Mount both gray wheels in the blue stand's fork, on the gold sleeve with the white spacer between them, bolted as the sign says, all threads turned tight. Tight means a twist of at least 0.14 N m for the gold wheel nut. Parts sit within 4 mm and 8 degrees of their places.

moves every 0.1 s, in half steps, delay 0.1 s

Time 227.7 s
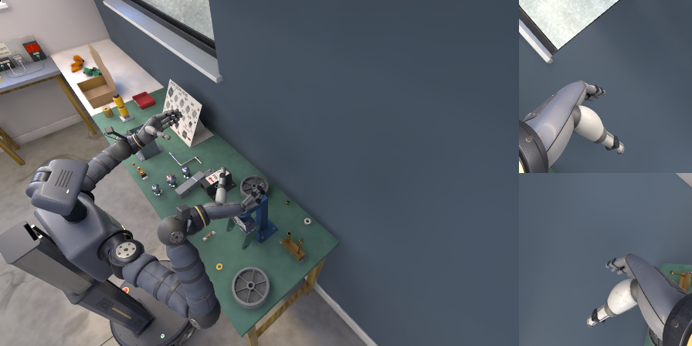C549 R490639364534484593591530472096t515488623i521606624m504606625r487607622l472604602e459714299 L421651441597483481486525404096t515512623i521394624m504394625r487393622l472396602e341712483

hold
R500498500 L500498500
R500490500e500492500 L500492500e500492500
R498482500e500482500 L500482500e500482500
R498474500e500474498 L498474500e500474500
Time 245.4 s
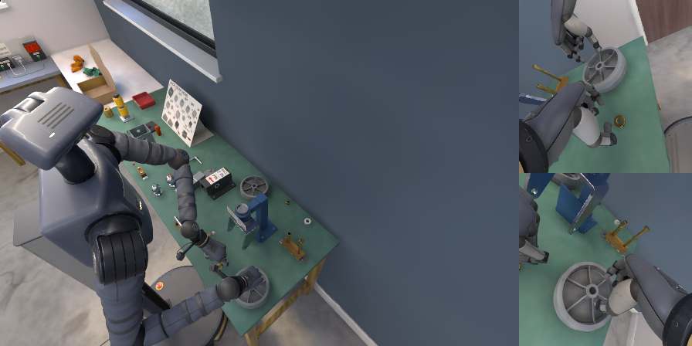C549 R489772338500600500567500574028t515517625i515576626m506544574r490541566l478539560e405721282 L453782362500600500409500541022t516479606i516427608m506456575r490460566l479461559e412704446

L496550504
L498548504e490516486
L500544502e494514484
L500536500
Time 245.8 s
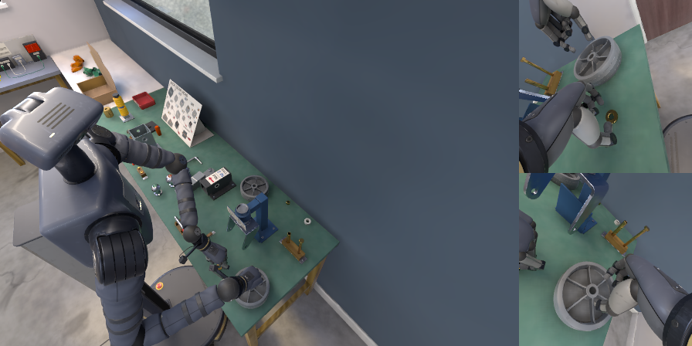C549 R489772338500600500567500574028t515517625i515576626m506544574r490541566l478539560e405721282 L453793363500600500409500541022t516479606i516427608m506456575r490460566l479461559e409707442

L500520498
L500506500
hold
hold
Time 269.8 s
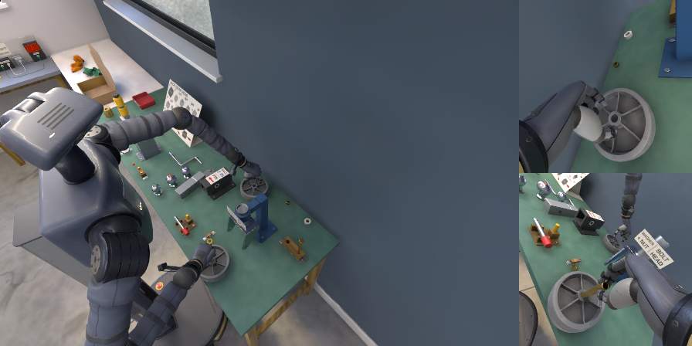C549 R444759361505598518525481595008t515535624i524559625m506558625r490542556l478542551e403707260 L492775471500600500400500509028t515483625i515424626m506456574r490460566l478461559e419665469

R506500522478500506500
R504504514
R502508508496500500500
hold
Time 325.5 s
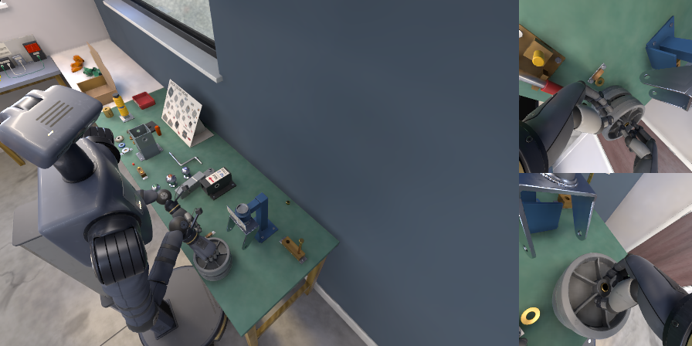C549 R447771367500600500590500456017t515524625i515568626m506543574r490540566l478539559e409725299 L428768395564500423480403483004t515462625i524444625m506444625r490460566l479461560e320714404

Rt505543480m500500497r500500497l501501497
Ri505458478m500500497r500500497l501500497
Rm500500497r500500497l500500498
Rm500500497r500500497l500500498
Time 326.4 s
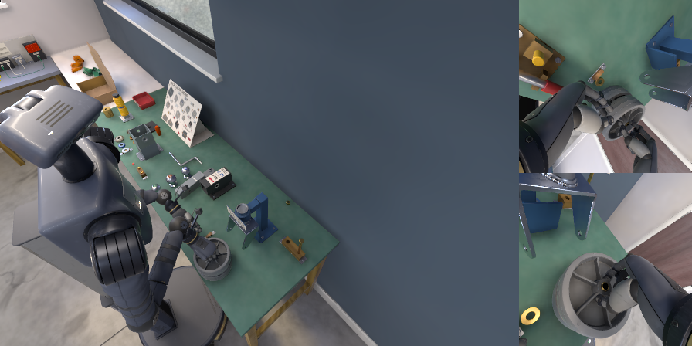C549 R447771367500600500590500456015t514526624i516568625m507544565r490541558l479540552e409725299 L428768395564500423480403483004t515462625i524444625m506444625r490460566l479461560e320714404

hold
R500500500500510502500i508457478m500501498r499501499l500501499
R502500500502518502500e496502516
R506498498504512508500
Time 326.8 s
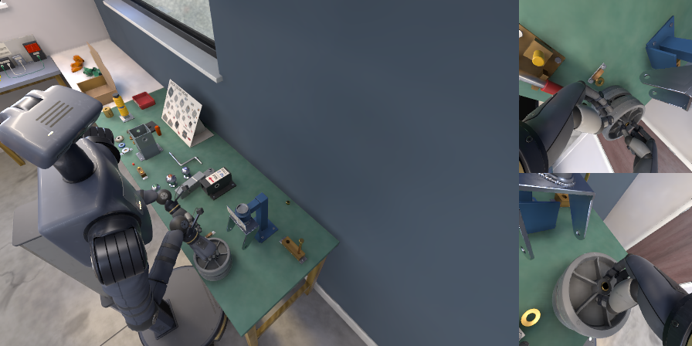C549 R447771367500600501586501450015t515526624i515568625m507544563r490542556l478542551e408725301 L428768395564500423480403483004t515462625i524444625m506444625r490460566l479461560e320714404

R512496494508504514500r500502499
R522490488512506520500
R532484485516510526500
R538480483518512528500
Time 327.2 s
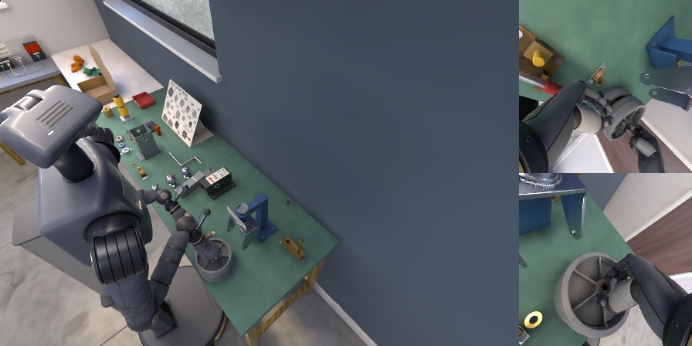C549 R451770365485598509582518446016t517526624i515568625m507545562r490543556l478542551e409725299 L428768395564500423480403483004t515462625i524444625m506444625r490460566l479461560e320714404

R538476483520512528500
R536472479522512528500e516500490
R536476477522512528500e528498480
R536484475522512528500e536496471
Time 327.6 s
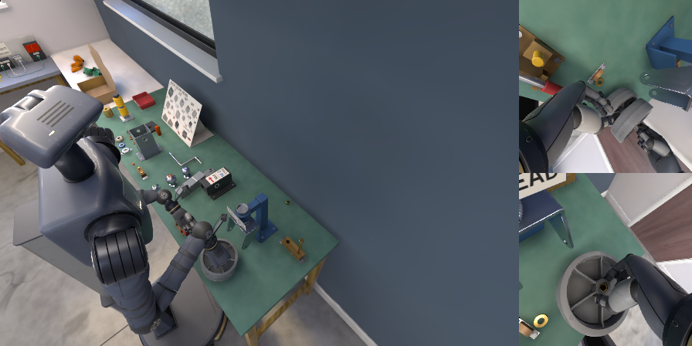C549 R458766362467591526571542443016t518526624i515568625m507545562r490543556l478542551e413725296 L428768395564500423480403483004t515462625i524444625m506444625r490460566l479461560e320714404

R534490471522512528500t502542480e535496465
R533494469524512526500e531494463
R531498469524512526500e519494470
R529502467524512526500e506494480
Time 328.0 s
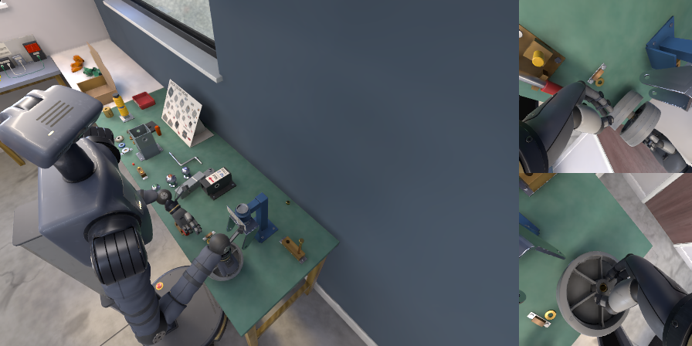C549 R465764356454577544556563446016t518525624i515568625m507545562r490543556l478542551e419724289 L428768395564500423480403483004t515462625i524444625m506444625r490460566l479461560e320714404

R523506470524512526500e500496486
R514506480516508516500
hold
hold
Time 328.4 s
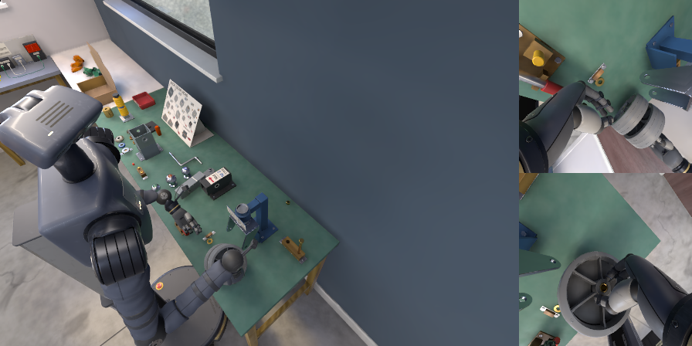C549 R468764353450567555546575451016t517525624i515568625m507545562r490543556l478542551e419723287 L428768395564500423480403483004t515462625i524444625m506444625r490460566l479461560e320714404

Rt502542480
R502500498502500504500
R512504488510502510500
R524506476516504516500
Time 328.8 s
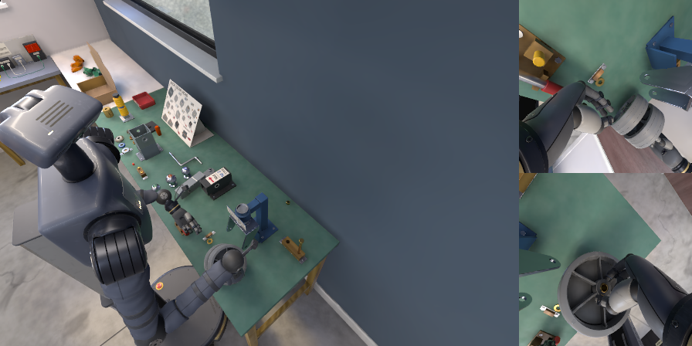C549 R469764352448564557543577453016t515525624i515568625m507545562r490543556l478542551e419723287 L428768395564500423480403483004t515462625i524444625m506444625r490460566l479461560e320714404

R527508470520504520500
R527510470524504520500
R526514472526504520500
R522516474526504520500
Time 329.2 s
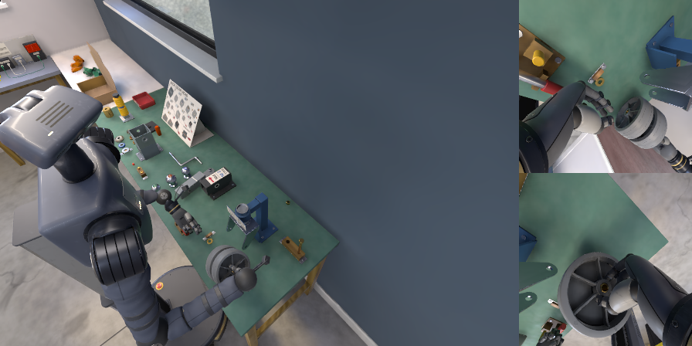C549 R475766346442545568530589466016t514525624i515568625m507545562r490543556l478542551e422723285 L428768395564500423480403483004t515462625i524444625m506444625r490460566l479461560e320714404

R520518474524506520500
R516520476524506522500
R512524482526504522500
R508526490526500522500
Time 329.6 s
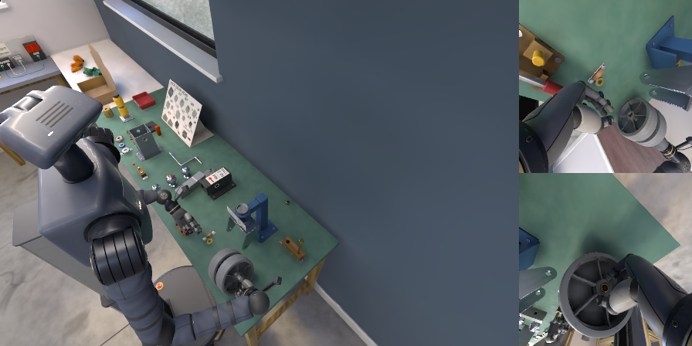C549 R479769340440522577514598484015t513526624i515568625m507545562r490543556l478542551e427723286 L428768395564500423480403483004t515462625i524444625m506444625r490460566l479461560e320714404

R502526500524500522500
R494524508524500520500
R480522522524500520500t506537483i509454477
R469518537522500520500t506534484
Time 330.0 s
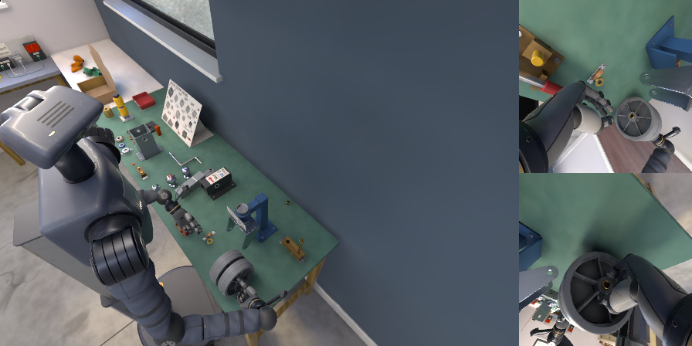C549 R478775342438497579499600502013t513532623i514574625m507545562r490543556l478542551e433723290 L428768395564500423480403483004t515462625i524444625m506444625r490460566l479461560e320714404

R463510543514498512500t506533485i510450476
R461504543
R459500543t505536483i509452477
R459500543500500502500e470504505
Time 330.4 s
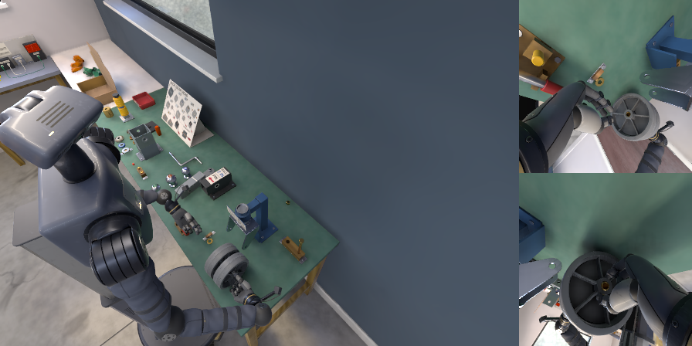C549 R471776350438489578494599509014t514529624i514571624m507545562r490543556l478542551e429725294 L428768395564500423480403483004t515462625i524444625m506444625r490460566l479461560e320714404

R459500543e476500494
R459500543e480498490
R461500543e480500490
R463498541e480502498
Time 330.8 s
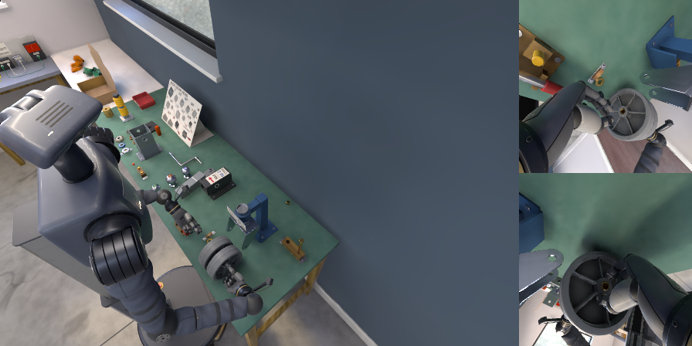C549 R463776358438489578493599509014t514529624i514571624m507545562r490543556l478542551e424725292 L428768395564500423480403483004t515462625i524444625m506444625r490460566l479461560e320714404

R474498526
hold
hold
hold
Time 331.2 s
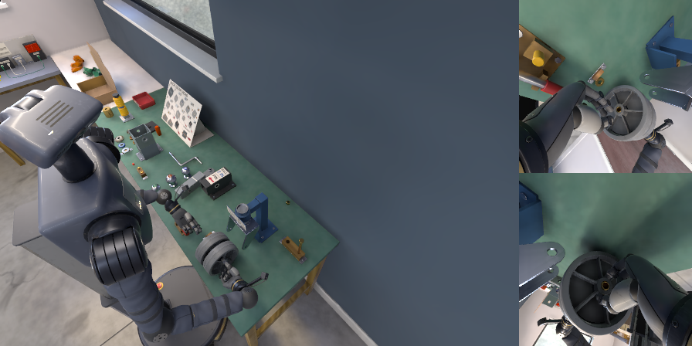C549 R460776361438489578493599508014t514529624i515571625m507545562r490543556l478542551e423725293 L428768395564500423480403483004t515462625i524444625m506444625r490460566l479461560e320714404

hold
hold
L514512488e510508510
L530526475e524516516
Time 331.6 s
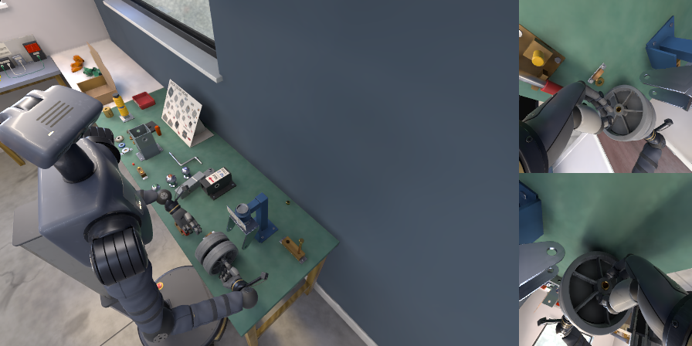C549 R460776361438489578493599508014t514529624i515572625m507545562r490543556l478542551e423725293 L429769394564500423480403483004t515462625i524444625m506444625r490460566l479461560e321715405

L535532469e532518513
L537532467e532518515
L531524469e528516510
L526512476e522512508
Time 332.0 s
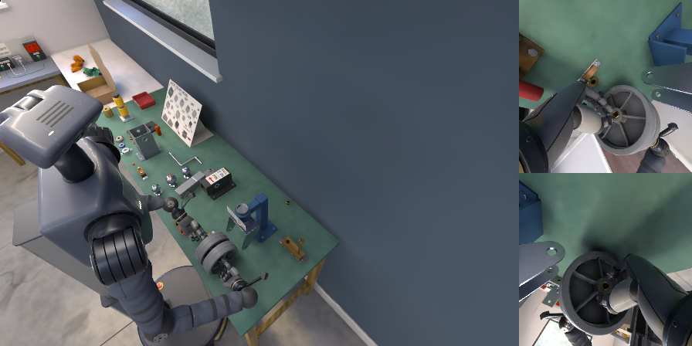C549 R460776362438489578493599508014t514529624i515572625m507545562r490543556l478542551e422725293 L437776387564500423480403483004t515462625i524444625m506444625r490460566l479461560e328719408

L520504480e516508508
L516502482e512506508
R500498504 L512500492
R500498506500502500500 L506498502
